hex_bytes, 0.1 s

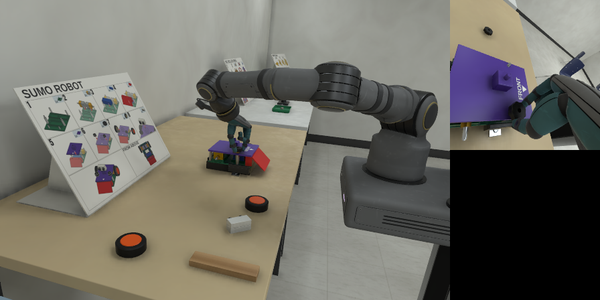R 55 298 908, 0 100 0, 84 0 55, 9, tips 10 24 103, 13 55 105, 6 38 53. Base. Camera 378, 2 32 95, 100 -5 0

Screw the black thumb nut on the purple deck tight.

8087F07E981A8085ABE378007E580080082B801800800800800800800
